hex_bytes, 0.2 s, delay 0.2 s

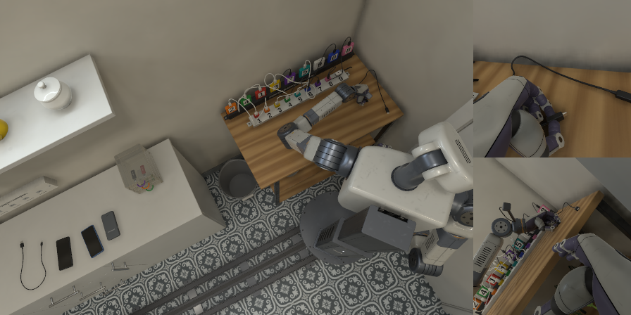R 481 1415 453, -92 -2 39, 39 -1 92, 96, tips 15 -12 123, 21 106 124, 4 106 125, -13 107 122, -28 104 102. L 469 1440 762, 38 90 -22, -50 0 -87, 0, tips 19 -34 106, 19 -52 108, 6 -43 71, -10 -40 63, -21 -39 57. Base. Camera 2256, -13 94 32, 99 13 0

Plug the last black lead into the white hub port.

800800800800800800000800800800800800800800800800800800800800800800843805771800800800FFF8008008008008008008017FF7F18018017F27F880C7F3800800800
